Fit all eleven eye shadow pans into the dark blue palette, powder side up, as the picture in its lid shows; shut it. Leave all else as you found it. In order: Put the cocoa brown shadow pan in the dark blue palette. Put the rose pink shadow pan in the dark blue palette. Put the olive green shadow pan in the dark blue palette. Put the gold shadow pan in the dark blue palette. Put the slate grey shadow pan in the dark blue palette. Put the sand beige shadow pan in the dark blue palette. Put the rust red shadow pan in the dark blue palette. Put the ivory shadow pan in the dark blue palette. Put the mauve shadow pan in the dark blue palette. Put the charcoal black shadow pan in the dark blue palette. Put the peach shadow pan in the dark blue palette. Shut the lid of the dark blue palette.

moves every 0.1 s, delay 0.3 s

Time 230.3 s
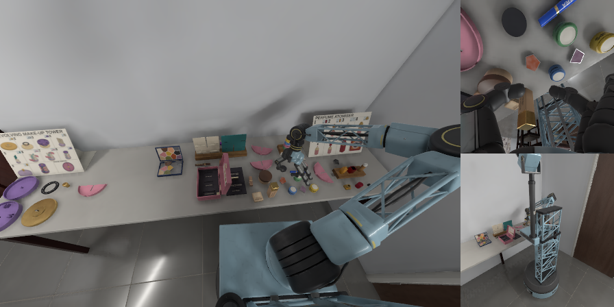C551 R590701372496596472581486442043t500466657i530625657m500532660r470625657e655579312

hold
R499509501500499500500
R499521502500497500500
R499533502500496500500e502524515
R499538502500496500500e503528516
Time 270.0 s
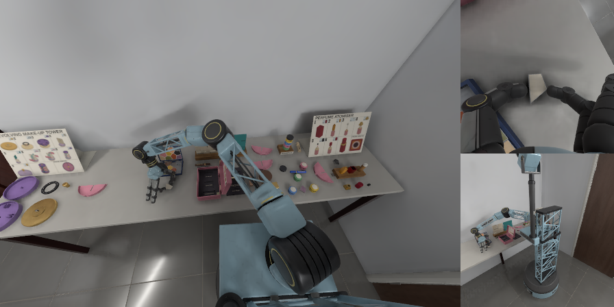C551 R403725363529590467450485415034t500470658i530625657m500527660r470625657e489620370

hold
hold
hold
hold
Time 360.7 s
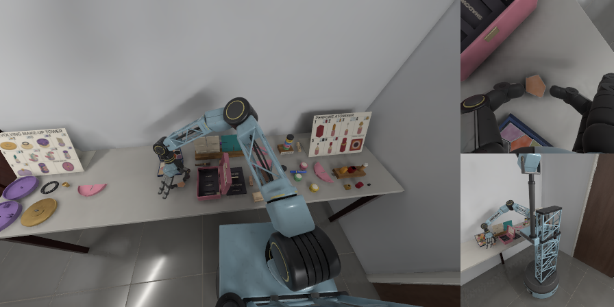C551 R424720366515594470434487426045t500465658i530622659m500533660r470622659e513599377

hold
R500500500
R501503500
R501505500
R501505501
R501505501
R501505500
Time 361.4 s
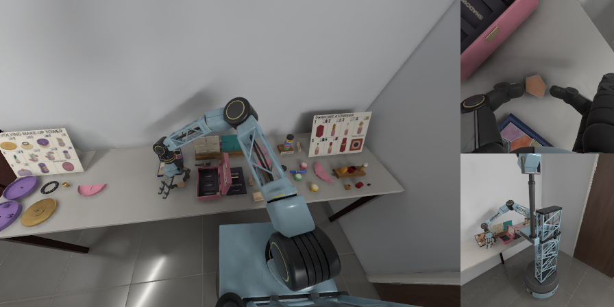C551 R424720366515594470434487426045t500465658i530622659m500533660r470622659e513599377

R501505500
R500504500
R500503501
R500503500
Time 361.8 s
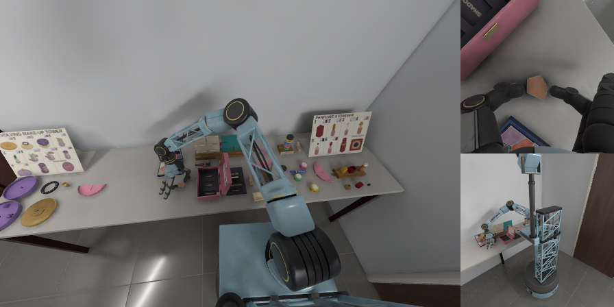C551 R424723366515594470434487426045t500465658i530622659m500533660r470622659e513600377

R500503500
R500503500
R500500500
hold
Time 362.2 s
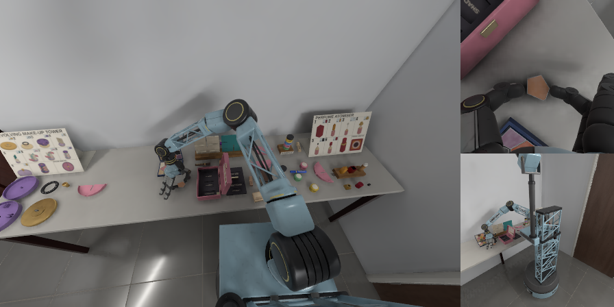C551 R424724367515594470434487426045t500465658i530622659m500533660r470622659e513601377

hold
hold
Rt500499500
hold
hold
R501500500
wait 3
Ri500502498m500499500r500502498
Rt500503500m500495500
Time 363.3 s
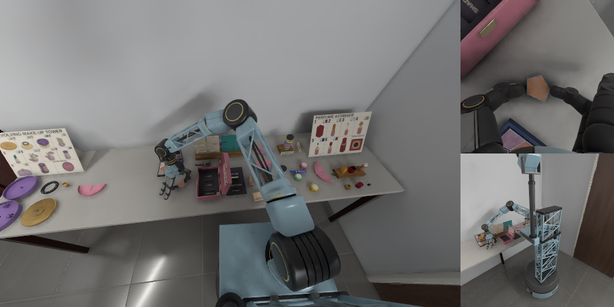C551 R424724367515594470434487426045t500465658i530622659m500533660r470622659e513601377

hold
Rt500505500i500503497m500495500
Rt500506500m500501500
Rm500501500
Rt500500499i500503497m500497499
Rt500500499i500499500m500493498r500499501
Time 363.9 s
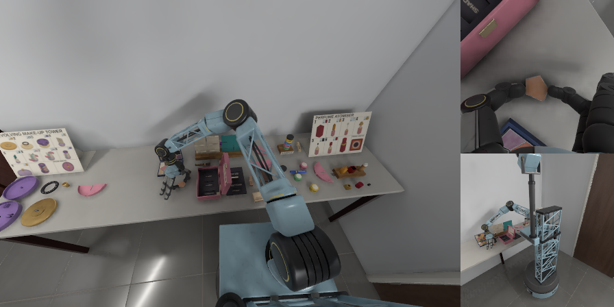C551 R424724367515594470434487426038t500468658i530621660m500529660r470621660e513601377

R500500500i500497502r500496503
R500497501500499500500i500497503r500495504
R499493502500497500500i500499501r500496503
R496485506500491500500m500496499r500494504
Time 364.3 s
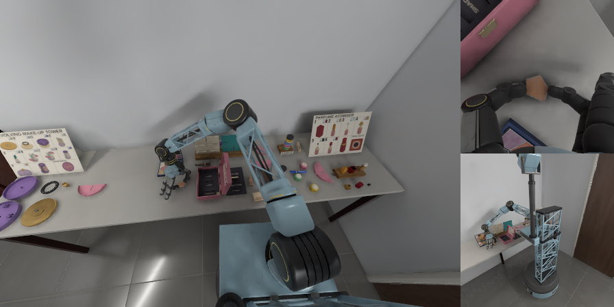C551 R424724367515594470434487426037t500469658i530618663m500528660r470620661e513601377

R493479511500483500500t500502499i500499500
R489476517500473500500i500499501r500495504
R486477521500466500500r500494504
R484482524500461500500i500496502r500496502
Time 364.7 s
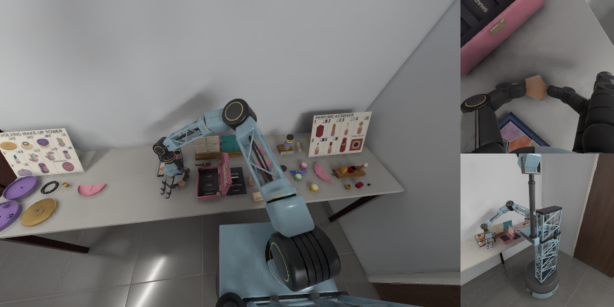C551 R423720368518594471441487421036t500468658i530615665m500528660r470614666e512600377

R484487526501459500500i500498501r500501499
R484493526501458500500i500498501r500499500
R484496526501458500500i500496503m500496498r500497502
R484499526501458500500
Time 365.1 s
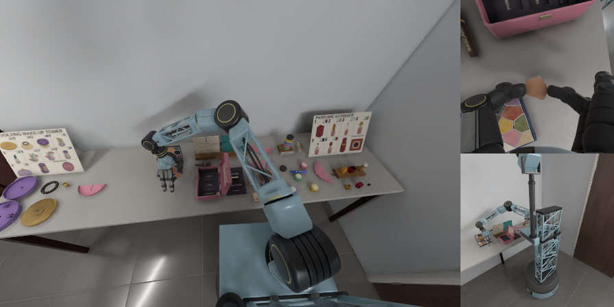C551 R418712377528594482484486402036t500468657i530611668m500528660r470607670e504600374

R485500527501457500500
R485501526501457500500i500499500
R485503526501458501500
R485506527501458501500
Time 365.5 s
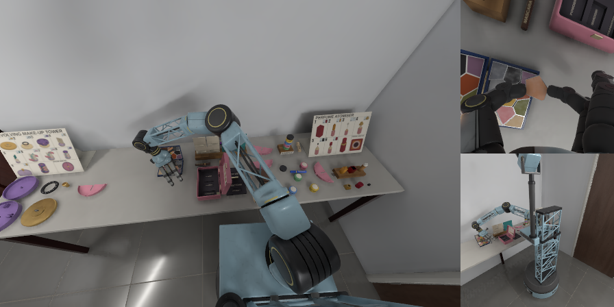C551 R412710388533594500540486410036t500468657i530608670m500528660r470606671e495602370

R486510526501459501500i500498501
R488514523501464501500
R490516519501471501500
R494514513501480501500
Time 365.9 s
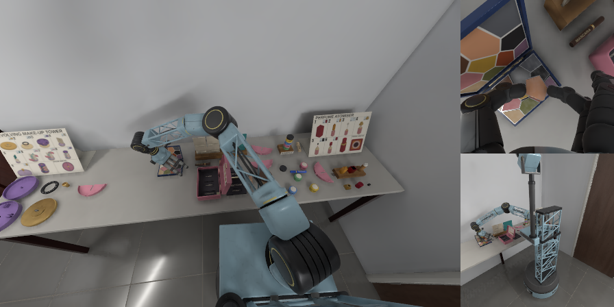C551 R407712398529594517580486441036t500468657i530607670m500528660r470605671e492603369

R496511507501488501500
R499506503
hold
hold
